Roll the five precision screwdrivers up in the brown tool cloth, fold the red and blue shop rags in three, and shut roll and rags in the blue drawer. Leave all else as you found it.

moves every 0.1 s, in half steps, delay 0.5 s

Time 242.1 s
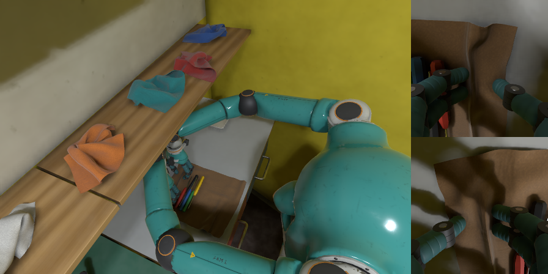C545 R457705402501600500591499459027t500477645i512520647m488520647e527639427 L447706373503600499409503541024t500522645i512481647m488481647e470646303

R506506499t500505500i500495500m500494500 L505504497t500496501i500505500m500505500
R506506499t500504500i500495500m500494499 L505504497t500496500i500505500m500505500
Rt500504500i500495500m500494499 Lt500495500i500506500m500505500
Rt500504500i500495500m500494500 L502504498t500495500i500506500m500505500
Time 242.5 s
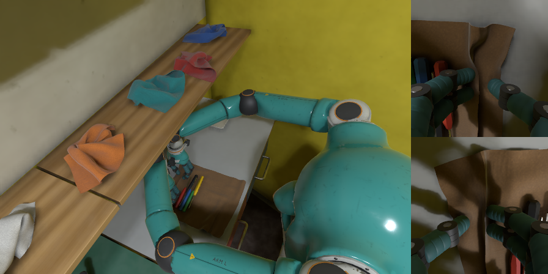C545 R458705401501600499591499459016t500481646i512515647m488514647e527639428 L448706372503600499409503541013t500517645i512488647m488487647e469647302

Rt500504500i500495500m500495500 Lt500495500i500505500m500506500
Rt500499500i500494499m500494499 Lt500499499i500502499m500503499
Rt500502499i500498499m500497498 Lt500495498i500505498m500505498
Rt500506498i500496498m500495498 Lt500491496i500508496m500507496
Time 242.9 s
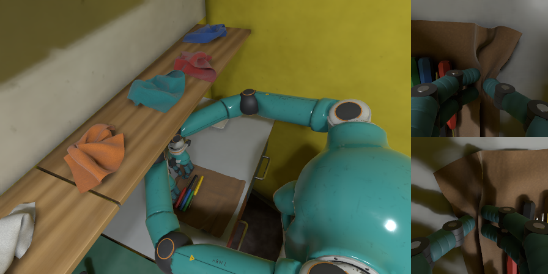C545 R459705401501600499591499459005t500487645i512509647m488508647e528640429 L449706372503600499409503541002t500512645i512493647m488493647e469647302

R502500500t500509497i500494497m500493497 L500500498500500502500m500507497
R504494499500500500500 L503492496
R507482497502500502500 L505482497502500502500i500507497
R511474498501500504500 L507474497503500505500
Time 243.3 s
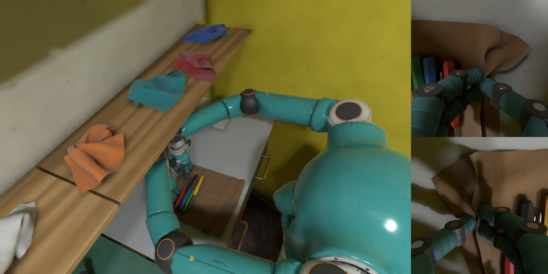C545 R460705401501600499591498459001t500487646i512505647m488505648e528640429 L449705372503600499409503542000t500511646i512496647m488496647e469647301

R513478496503500507500 L511478496503500509500
R515486494505500509500 L513486494503500509500
R515490492504500511500 L513492492505500509500
R517490493504500511500 L513490492506500511500
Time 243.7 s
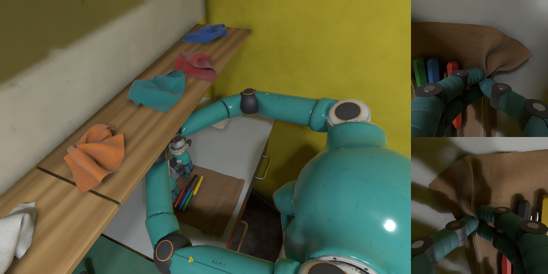C545 R460704400501600499591498459000t500489645i512505647m488504647e528639430 L449705371502600499409502542000t500509646i512497647m488497647e469647301

R517490493505502509500 L513490492504500511500
R517490493505500509500 L513492494505500509500
R513494496503500507500 L511494496503500507500
R509496497501500504500 L507496497503500507500
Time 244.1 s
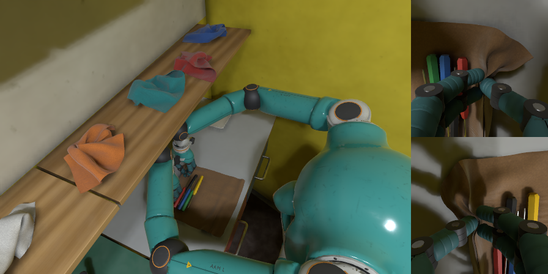C545 R463700399495600502591505459000t500489645i512505647m488504647e531637433 L452700371496600502409496542000t500509646i512497647m488497647e467646297

R504498499 L502498498
hold
R500502500500500500500
L500500500
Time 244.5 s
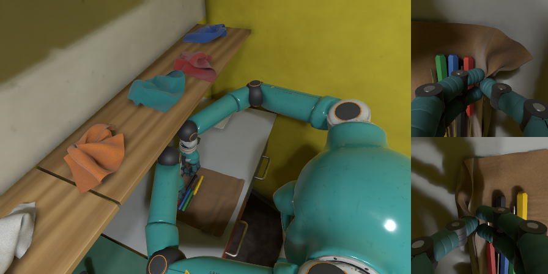C545 R466697398488599506590513459000t500489645i512505647m488504647e534636437 L454698369489599506410487541000t500509646i512497647m488497647e466646292

hold
R504500499502500502500 L504498499500500502500
R509498495503500507500 L507498495501500504500
R513498494505500509500 L511498494505500509500
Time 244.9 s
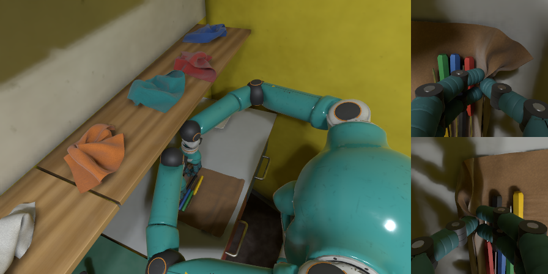C545 R467697397487599506590515459000t500489645i512505647m488504647e535636438 L455698369486599506410485541000t500509646i512497647m488497647e466647291

R515496492505500509500 L515498492507500509500
R517496493504500511500 L517498493504500511500
R517498493504500511500 L515498492504500511500
R519500493504500511500 L515498492504500511500
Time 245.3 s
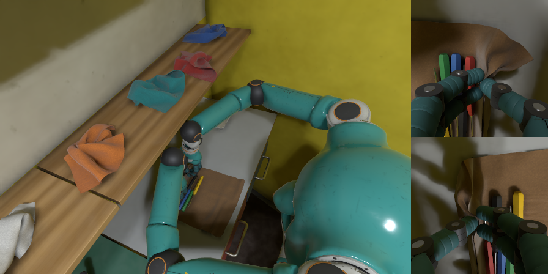C545 R467697397485599507590516459000t500489645i512505647m488504647e535636438 L455697369485599506410484541000t500509646i512497647m488497647e466647291

R517500493504500511500 L515498492504500511500
R515500494507502509500 L515500494504500511500
R515502494507502509500 L513502494506500511500
R515502492504500511500 L513502492507500509500
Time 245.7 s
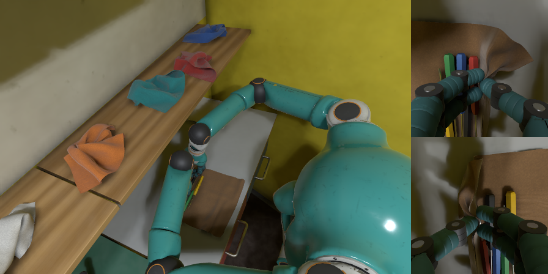C545 R470696396477597510588525460000t500489645i512505647m488504647e538636441 L458697368478597510412476541000t500509646i512497647m488497647e465647288

R515502492504500511500e509498507 L513502492505500509500
R513500494503500509500 L511502494503498509500
R509500497503500505500 L509502497501498506500
R504502499502500502500
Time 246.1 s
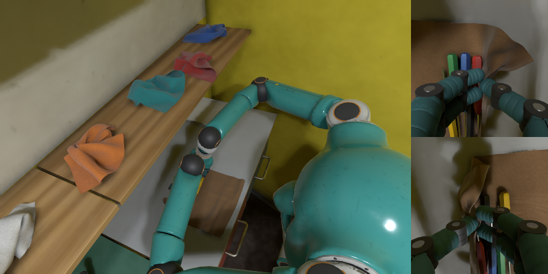C545 R474696394470594514586533461000t500490645i512504646m488504647e540636443 L461696366470594514414467540000t500509646i512497647m488497647e465648286

hold
hold
hold
hold
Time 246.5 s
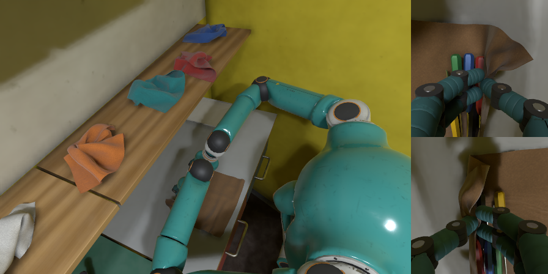C545 R476696393463592516583540462000t500490645i512504646m488504647e542636444 L464697365464592517416460538000t500509646i512497647m488497647e465650284

R506502499 L505500497502500502500
R511504496 L509502493
R515506494502500502500 L515506492
R520506491 L518506491502500502500
R522506491502500502500 L520506491
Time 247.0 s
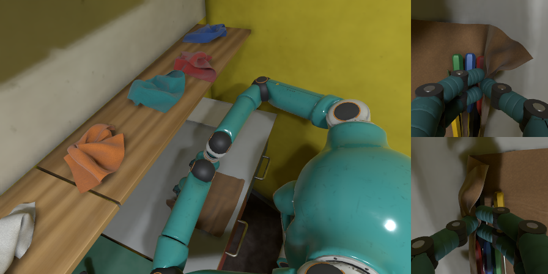C545 R477696393463591517583541462000t500490645i512504646m488503647e542637444 L464697365463592516417460538000t500509646i512497647m488497647e465650284

R522506491 L520506489
R520508491500500500500 L520508491
R519510493498500498500 L520510491498500498500
R519510493497500493500 L520510491497500495500
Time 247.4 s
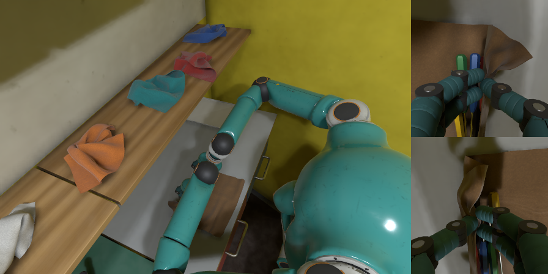C545 R479697392462591518582542462000t500490645i512504646m488503647e542637444 L466697364462591517417458538000t500509646i512497647m488497647e466651283

R519510493497500493500 L518510491495500493500
R518508491497500493500 L515510492495500491500
R515508492497500491500 L513508492497500491500
R511506494495500491500 L511506494497500491500
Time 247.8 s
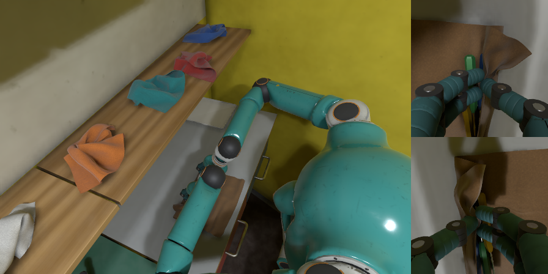C545 R483698390461590518582543462000t500490645i512504646m488503647e543639444 L471699362462591518417458537000t500509646i512497647m488497647e466652282

R509506495495500491500 L509506495495500491500
R509506497495500491500 L509506497495500491500
R509506497495500491500 L509506497495500493500
R509506497497500491500 L507506495497500493500
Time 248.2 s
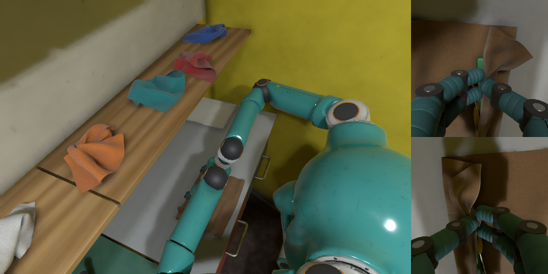C545 R487700388466593516584538462000t500490645i512504646m488503647e543640444 L475701360467593515415463539000t500509646i512497647m488497647e467654282

R507506497497500491500 L507506495497500491500
R507504497497500493500 L505504497497500493500
R504502499 L504504499497500495500
R502502500498500498500 L502502498
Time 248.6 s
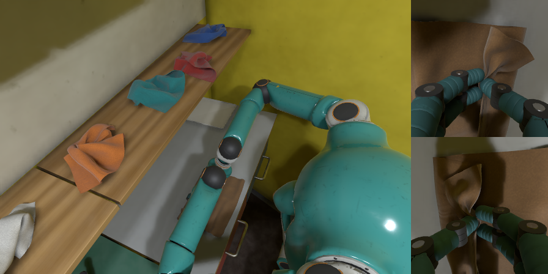C545 R490702387472595513587531461000t500490645i512504646m488503647e543640444 L477702359472595513413470539000t500509646i512497647m488497647e467655282

hold
R500500500
hold
hold
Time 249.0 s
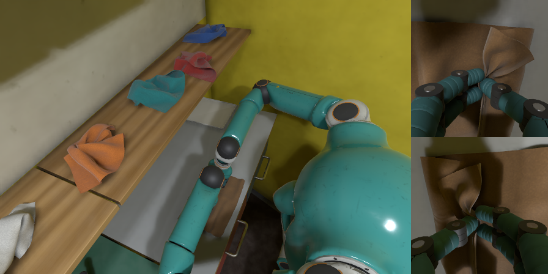C545 R491703386477597511588526460000t500490645i512504646m488503647e543640444 L478703358477597511412475540000t500509646i512497647m488497647e467655282

R500502502 L498502500
R498504502 L498504502
R495504503 L496504501
R493504503 L493504503
R493502503 L491502503
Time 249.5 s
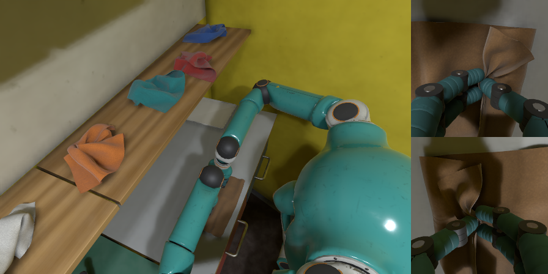C545 R491703386478597510588525460000t500490645i512504646m488504647e543641444 L478703358478597510412476540000t500509646i512497647m488497647e467655282

R493502505 L491502503
R491500505 L491500505
R491500505 L491500505
R493500503 L493500503
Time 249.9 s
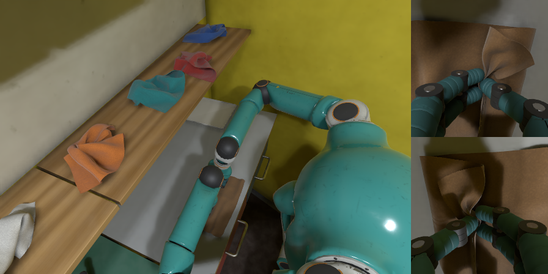C545 R491704386477597510588525460000t500490645i512504646m488504647e543641444 L478704358478597510412475540000t500509646i512497647m488497647e467656282

R495500503 L496500501
hold
hold
R500500500
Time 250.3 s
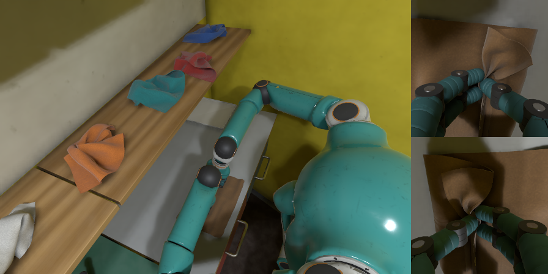C545 R489704387478597510588525460000t500490645i512504646m488504647e543641444 L476704359478597510412475540000t500509646i512497647m488497647e467655283

hold
hold
R495500503 L493500503
R489500506 L489500504
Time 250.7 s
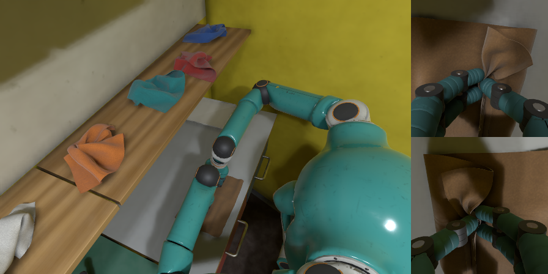C545 R488704388478597510588525460000t500490645i512504646m488504647e543641444 L475704360478597510412475540000t500509646i512497647m488497647e467655283

R482500509 L483500507
R478500509 L480500509
R478500511 L478500511
R478502511 L478500511
R478502511 L478500511
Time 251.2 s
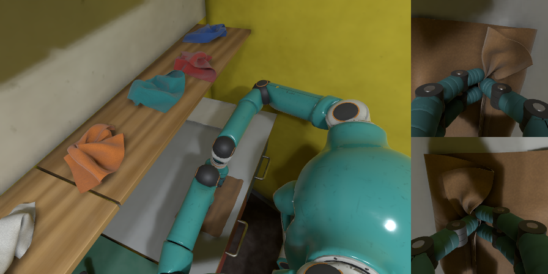C545 R488704388477597510588525460000t500490645i512504646m488504647e543641444 L475704360478597510412475540000t500509646i512497647m488497647e467655283

R476500510 L478502509
R476500510 L478502509
R476500510 L478500509
R478500511 L478500511
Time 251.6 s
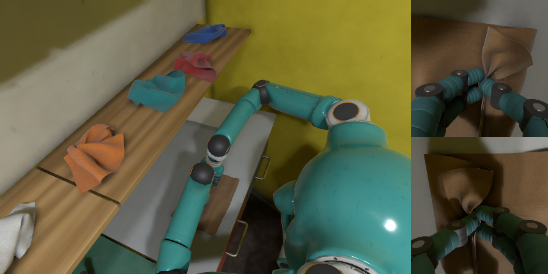C545 R484704390478597510588525460000t500490645i512504646m488504647e542640443 L471704362478597510412476540000t500509646i512497647m488497647e467654284

R476500512 L476500510
R476500512 L478500511
R478500511 L478500509
R478500509 L478500509
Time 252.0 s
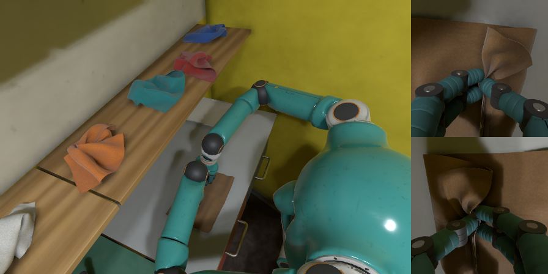C545 R479704392478597510588524460000t500490645i512504646m488504647e541640442 L466704364478597510412476540000t500509646i512497647m488497647e467653285

R476500510 L478500511
R476500510 L478502511
R478500511 L478502509
R482500509 L483500507
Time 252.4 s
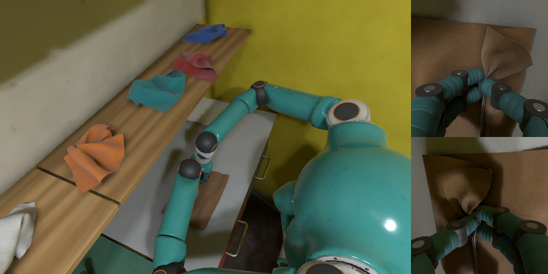C545 R474704394478597510588524460000t500490645i512504646m488504647e539640441 L462704366478597510412476540000t500509646i512497647m488497647e467652286

R487500506 L487500506
hold
hold
hold
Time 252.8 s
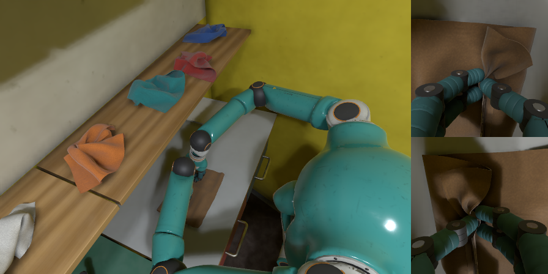C545 R469704396478597510588524460000t500490645i512504646m488503647e538640440 L457704368478597510412476540000t500509646i512497647m488497647e467651288

Rt500505498i500497499m500496498 Lt500493498i500505498m500504498
R502500500t500500499i500503500m500502499 L502500498t500499499i500498499m500498499
R504500499t500495500i500510500m500510499 L504500499t500505499i500490499m500490499
R504500499t500493501i500512501m500512500 L504500499t500508500i500488500m500488500
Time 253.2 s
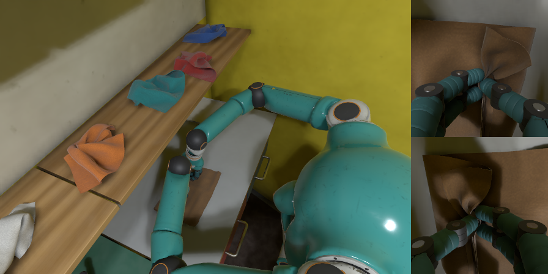C545 R466704398478597510588524460000t500490645i512504646m488503647e537639439 L454704369478597510412475540000t500509646i512497647m488497647e467651289

R505500497t500494501i500509501 L504500499t500508500i500489500m500489500
R505500497i500505500 L505500497i500494500m500494500
R504500499 Lt500502500m500498500
L502498498
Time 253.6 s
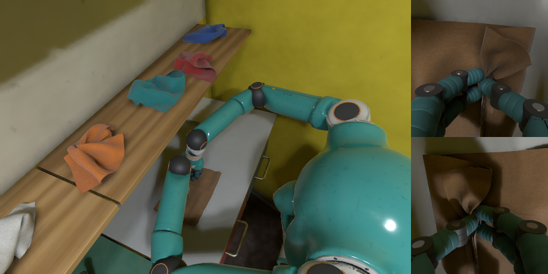C545 R466704398478597510588525460000t500490645i512504646m488504647e537639439 L454704369478597510412475540000t500509646i512496647m488496647e467651289

R502500498 L502498500
hold
R500500500
hold
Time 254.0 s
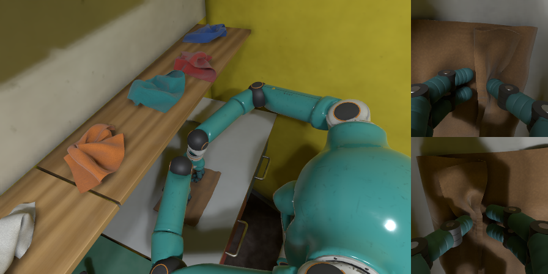C545 R467704397478597510588525460015t500483646i512515647m488515647e537639439 L455704369478597510412475540015t500517645i512485646m488484646e467651288

hold
hold
R500494500502500502500 L502494500502500502500
R502488498501500504500 L502488500
